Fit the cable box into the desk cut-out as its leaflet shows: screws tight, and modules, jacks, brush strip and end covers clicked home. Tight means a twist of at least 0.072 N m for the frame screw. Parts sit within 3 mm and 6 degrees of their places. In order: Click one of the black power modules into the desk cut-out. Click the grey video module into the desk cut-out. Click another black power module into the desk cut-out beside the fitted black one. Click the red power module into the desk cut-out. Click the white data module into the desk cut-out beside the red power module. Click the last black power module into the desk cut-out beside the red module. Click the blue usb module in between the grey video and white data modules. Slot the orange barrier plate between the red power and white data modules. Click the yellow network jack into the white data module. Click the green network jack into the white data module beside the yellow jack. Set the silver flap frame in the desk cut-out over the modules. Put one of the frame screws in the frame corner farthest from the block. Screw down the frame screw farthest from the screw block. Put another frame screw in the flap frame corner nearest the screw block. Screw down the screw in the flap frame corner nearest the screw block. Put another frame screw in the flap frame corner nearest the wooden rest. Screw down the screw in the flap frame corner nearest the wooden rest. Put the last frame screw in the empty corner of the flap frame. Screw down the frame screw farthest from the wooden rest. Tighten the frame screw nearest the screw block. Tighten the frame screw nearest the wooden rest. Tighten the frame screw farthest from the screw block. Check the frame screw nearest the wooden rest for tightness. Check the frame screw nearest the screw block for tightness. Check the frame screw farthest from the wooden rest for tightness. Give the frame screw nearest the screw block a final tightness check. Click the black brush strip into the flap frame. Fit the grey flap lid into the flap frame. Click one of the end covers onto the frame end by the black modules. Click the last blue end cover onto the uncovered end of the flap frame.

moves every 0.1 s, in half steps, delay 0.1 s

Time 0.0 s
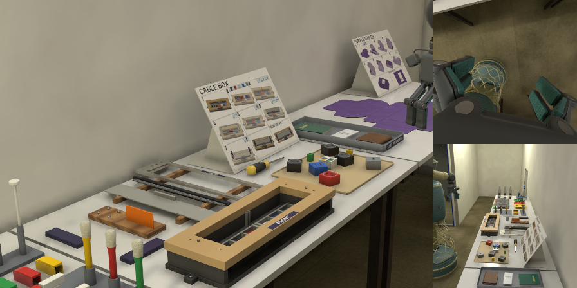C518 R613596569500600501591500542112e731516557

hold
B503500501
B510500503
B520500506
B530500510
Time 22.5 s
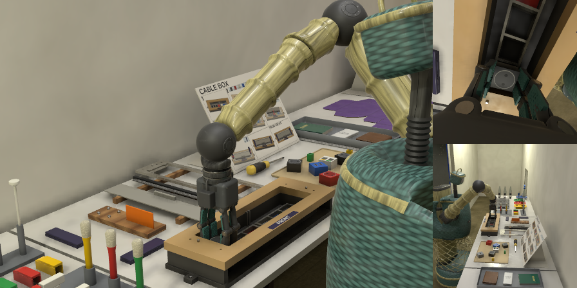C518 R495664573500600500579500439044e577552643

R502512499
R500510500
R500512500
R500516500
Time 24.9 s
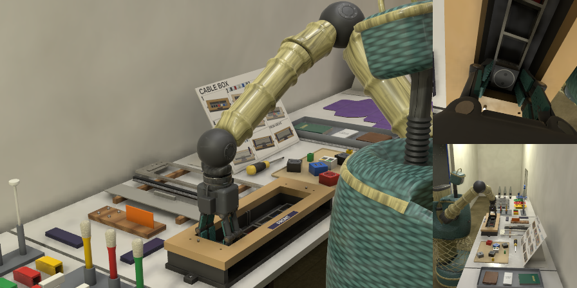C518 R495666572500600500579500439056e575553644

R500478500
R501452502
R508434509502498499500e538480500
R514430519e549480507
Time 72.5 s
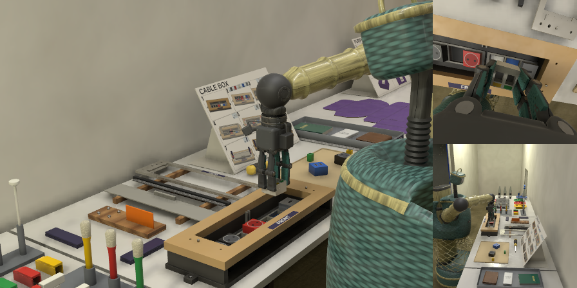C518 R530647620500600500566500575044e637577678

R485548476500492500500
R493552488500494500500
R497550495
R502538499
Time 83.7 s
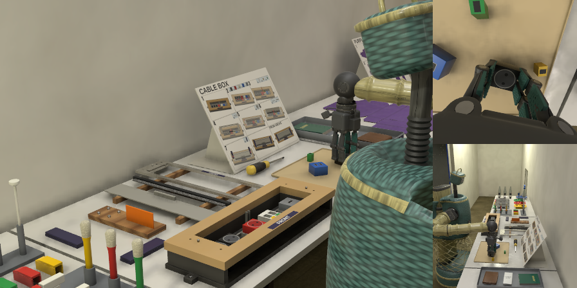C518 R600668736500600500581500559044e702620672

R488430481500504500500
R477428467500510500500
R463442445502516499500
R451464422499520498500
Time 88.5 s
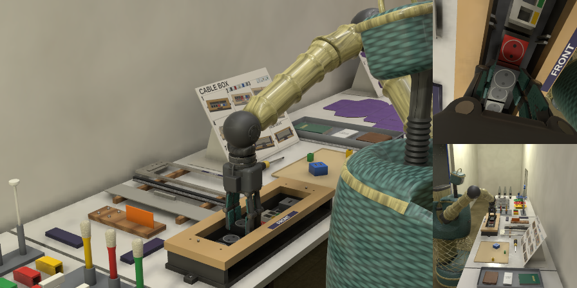C518 R510662593500600500579500439044e599560661

R499506498
R501512497
R501512497
R499510498
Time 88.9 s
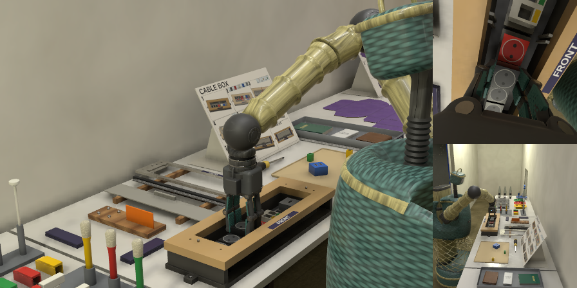C518 R510664592500600500579500439044e597560661

R500512500
R500512500
R500514500
R500516500
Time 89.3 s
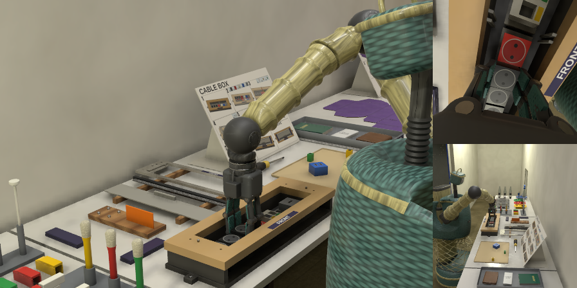C518 R510666592500600500579500439044e597561661

R500520500
R500524500
R500528500
R500528500
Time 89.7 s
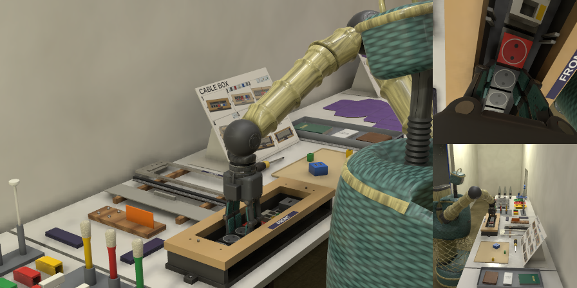C518 R510667592499600500579501439044e596561661

R500532500
R500536500
R500538500
R500534500
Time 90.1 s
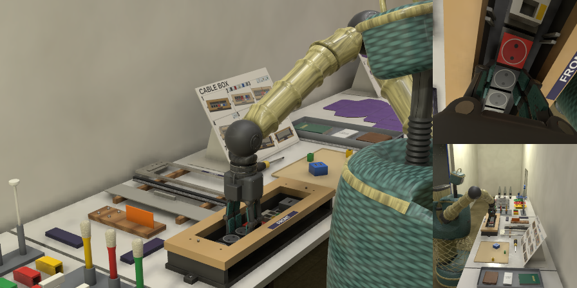C518 R510667592499600500579501439044e596561662

R500520500
R499504498
R499502498
hold
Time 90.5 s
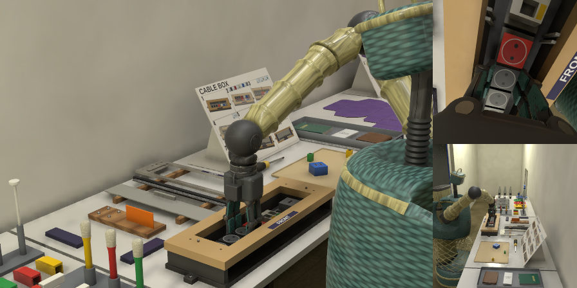C518 R510667592499600500579501439044e597561661

R499500498
hold
R499500498501500497512
hold
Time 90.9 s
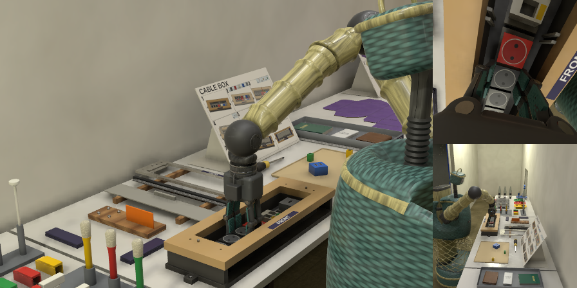C518 R510667592499600500579501439049e596561661

hold
hold
hold
R500476500
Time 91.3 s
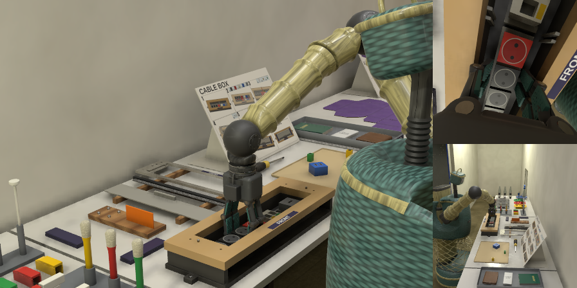C518 R510667592500600500579500439056e596561661

R501450502
R505428508500498500500
R510420520500496500500
R521434541500492500500
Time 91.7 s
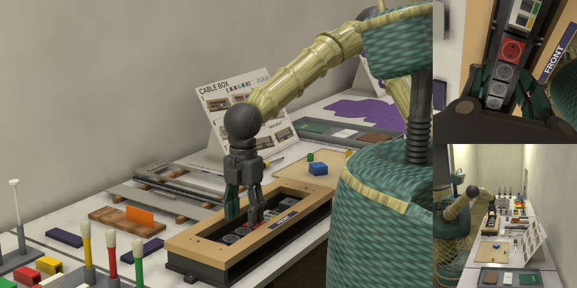C518 R511653594500600500580500440056e604557661

R534458561500486500500
R543484579499482498500
R548500588499480498500
R550506591500480500500
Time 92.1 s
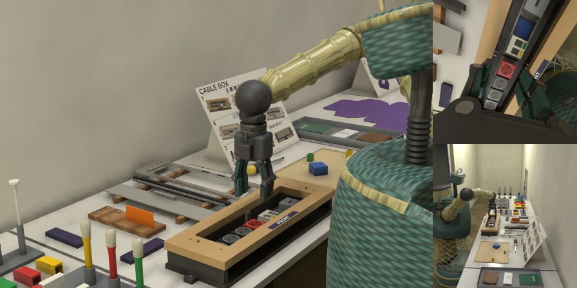C518 R519647608500600500586500449056e618561667

R550508591500480500500
R551510593502478499500
R550510591502478499500
R550508591502480499500
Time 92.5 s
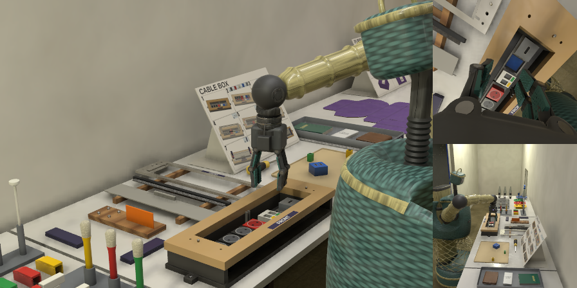C518 R531649632499600499594501466056e642575676

R550510591502480499503
R550510591502480499500
R549508592502480499500
R549508592502480499500e568550507
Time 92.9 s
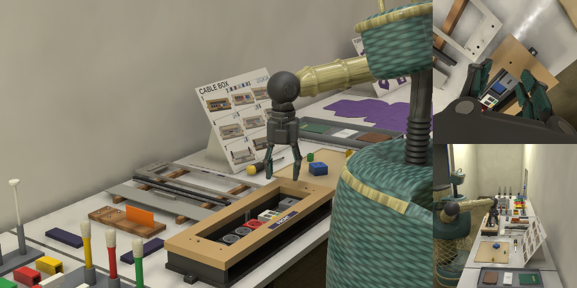C518 R542650652499600500598501480059e660585679

R549508592502480499500
R549508592500480500500
R550508591502480499500
R549508592502478499500
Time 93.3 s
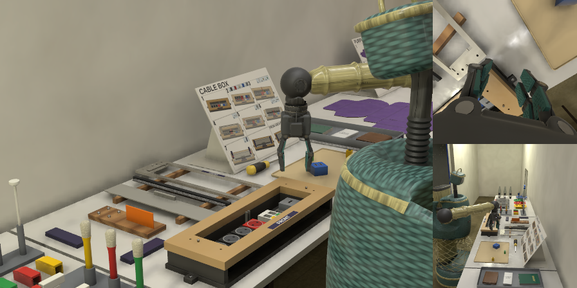C518 R553652673499600499600501496059e674596679

R549508592502478499500
R549508592502480499500
R549508592502480499500
R548508591502480499500
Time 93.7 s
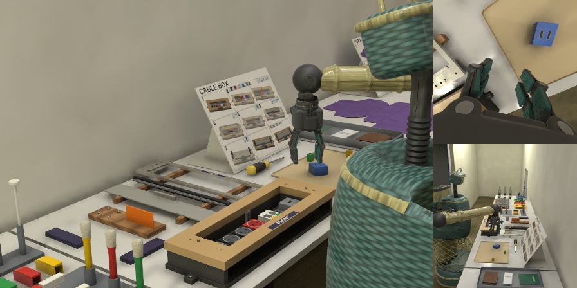C518 R564654694500600499599500512059e684603677

R546508587502482499500e528530496
R541506576503484501500
R532510562502486499500
R521516544502490499500
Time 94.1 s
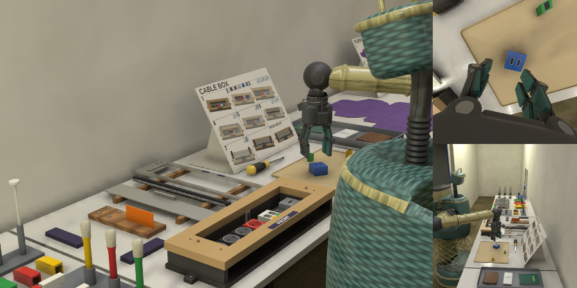C518 R574656711500600499597500524059e689608677

R512526526502494499500
R506526513
R500520504
R497510499
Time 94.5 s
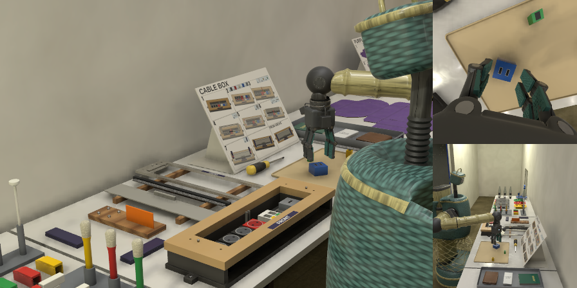C518 R575661715500600500596500527059e689610677

R499504498
hold
hold
R499498498
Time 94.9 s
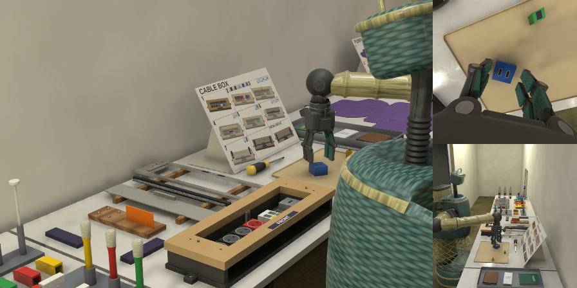C518 R575662715500600500596500527059e689610677

hold
hold
hold
R499510498
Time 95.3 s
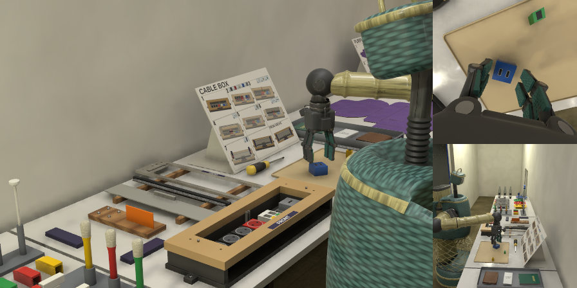C518 R575662715500600500596500527059e689610677

R498522497
R498530497
R499528498
R499518498
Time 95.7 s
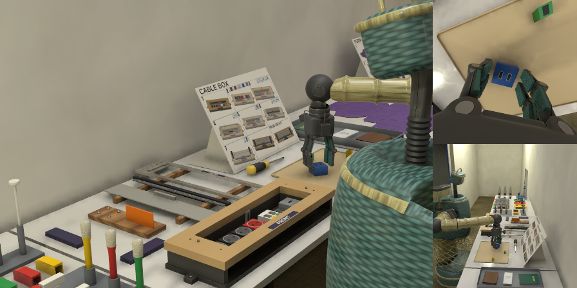C518 R575667714500600500596500527059e689611677

R499508498
hold
R500500500
R500500500500500500460
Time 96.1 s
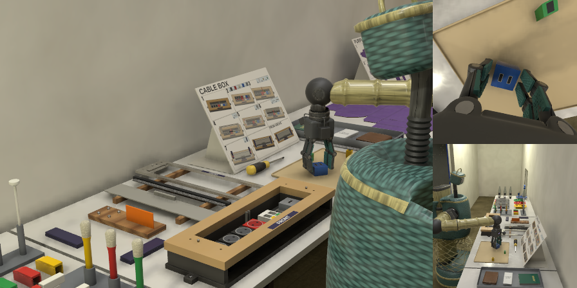C518 R575669714500600500596500527059e690612677

R500500500500500500460
R499500498500500500460
R499500498500500500460
R499500498500500500490
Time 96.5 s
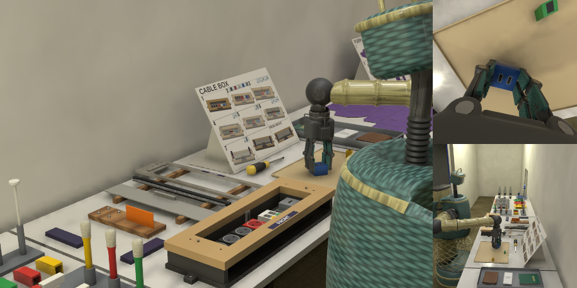C518 R575669714500600500596500527044e690612677

R499500498500500500490
R499500498500500500490
hold
hold
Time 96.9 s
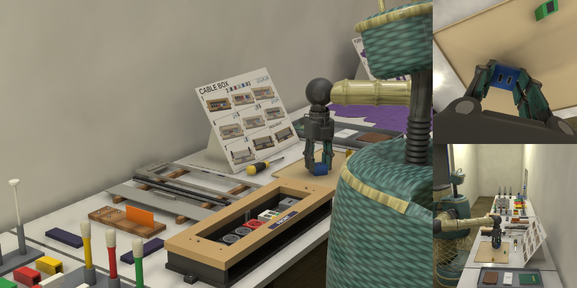C518 R575669714500600500596500527044e690612677

hold
hold
hold
R499476498
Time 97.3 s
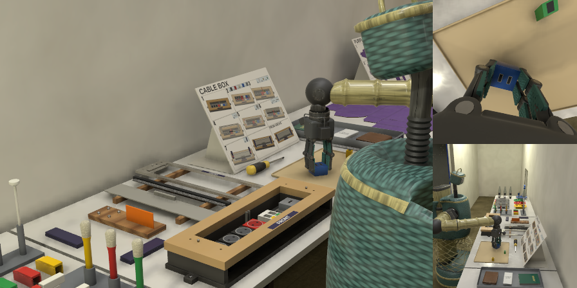C518 R575669714500600500596500527044e690612677

R498448497
R491428482500504500500
R481422462500512500500
R470440438500518500500
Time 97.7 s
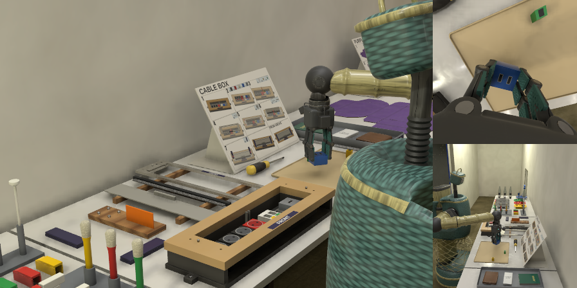C518 R574657711500600500597500525044e689609677

R462464417500524500500e482478502
R458482408500528500500e479480504
R455490403499530498500e473474505
R454492401499530498500
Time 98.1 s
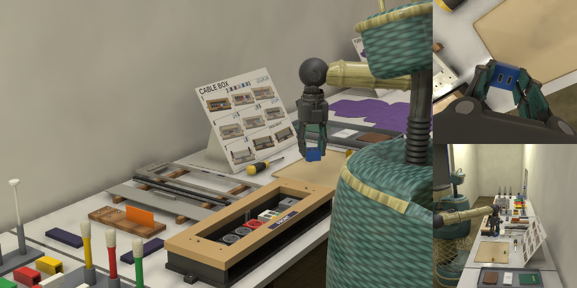C518 R565650691500600501600500502044e684601677

R454494401498530501500
R454494401498530501500
R456492400498530501500
R453492400498530501500
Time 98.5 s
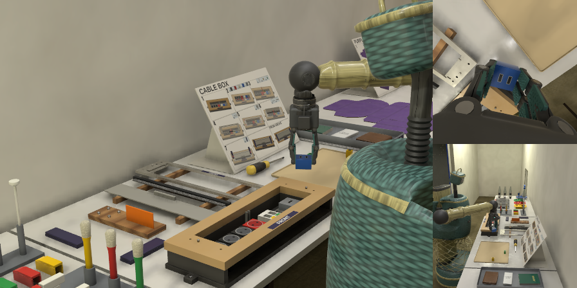C518 R555648669500600501598500480044e675593677

R454492401498530501500
R455494403498530501500
R454494401500530500500e432456498
R455494403500528500500e430456494
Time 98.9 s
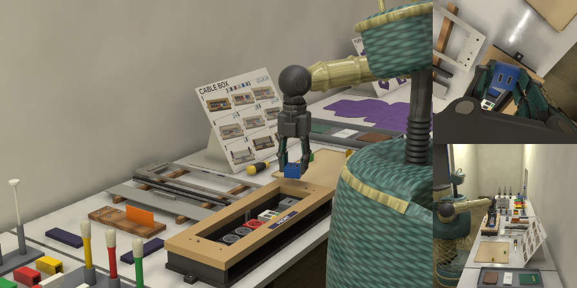C518 R547647650500600501592500460044e665584677

R457496409498526501500
R463502422498524501500
R470514438498520501500
R479532456498514501500
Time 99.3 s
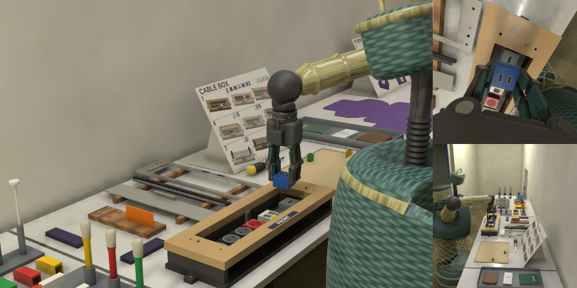C518 R538647631500600501583500443044e650574674

R487546472498508501500
R493554485
R497552495
R499538498
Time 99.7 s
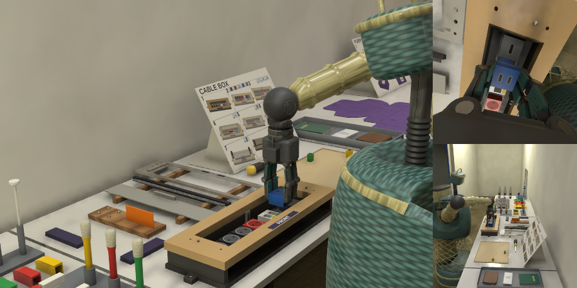C518 R536659625500600500579500439044e642574676

R500524500
R499512498
hold
hold
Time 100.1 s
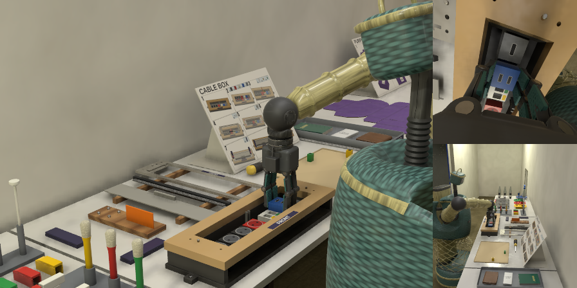C518 R536662625500600500579500439044e640575676

hold
hold
hold
hold
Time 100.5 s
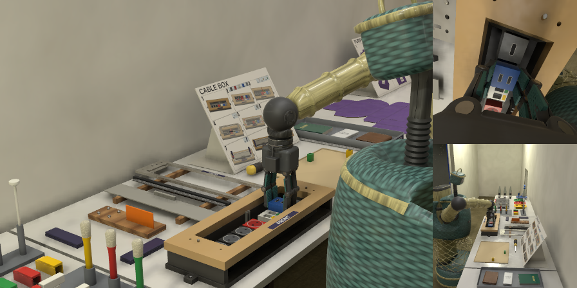C518 R536662625500600500579500439044e641575676

R501504502
R502510503500502500500
R501512502
R500510500
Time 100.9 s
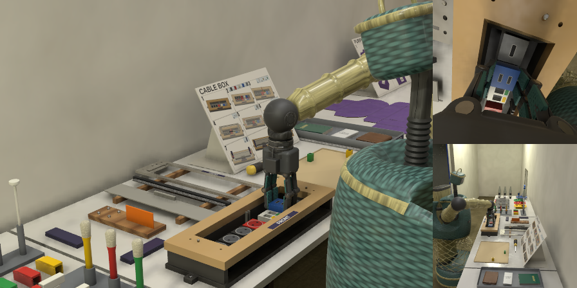C518 R536664626500600500579500439044e641576677

R500510500
R500512500
R500512500
R500514500
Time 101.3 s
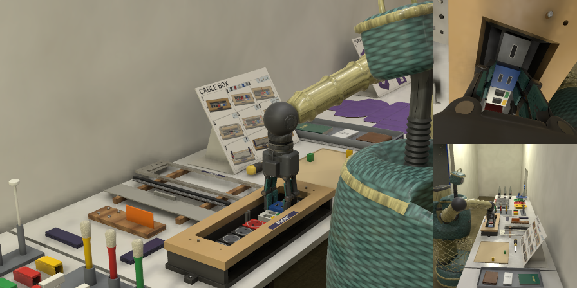C518 R536665626500600500579500439044e640576677

R500518500
R500522500
R500526500
R500532500
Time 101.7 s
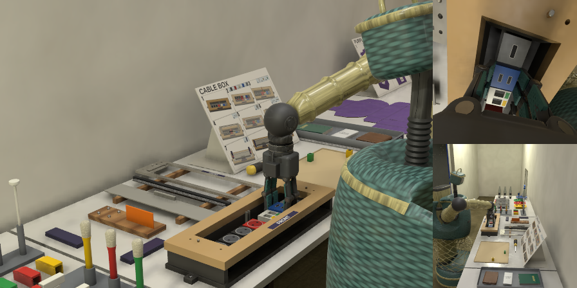C518 R536666626500600500579501439044e640577677

R500536500
R500534500
hold
R500532500
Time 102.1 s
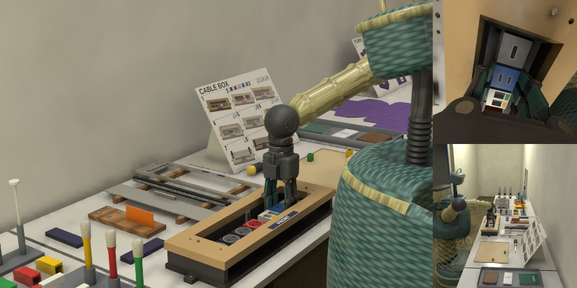C518 R536667626499600500579501439044e640577678

R500516500
R500502500
R500498500
hold
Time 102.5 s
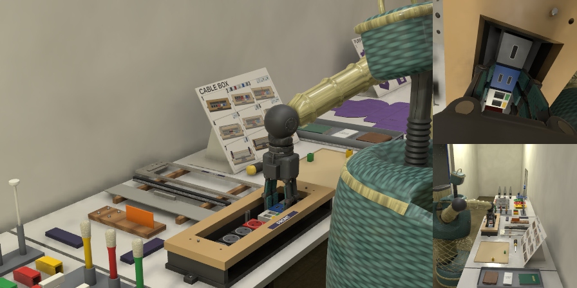C518 R536667626499600500579501439044e640577677

hold
R500498500501500497512
R500496500
hold
